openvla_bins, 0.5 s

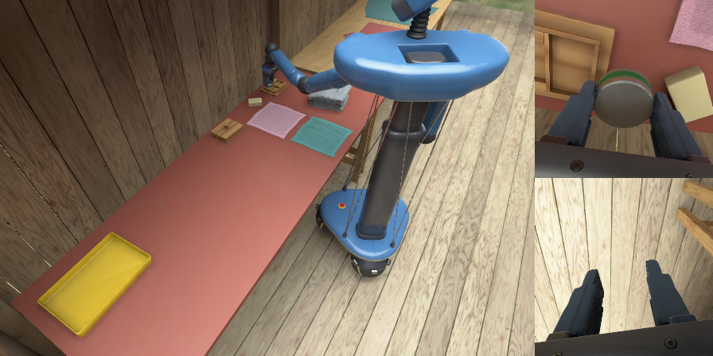R 952 -356 2108, 9 57 82, -95 -20 24, 44. L 9 -596 2140, -7 64 77, -54 62 -57, 55. Base. Camera 2055, -3 -69 -73

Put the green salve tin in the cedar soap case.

128 128 128 128 128 128 120 128 128 128 128 128 128 133 180 96 128
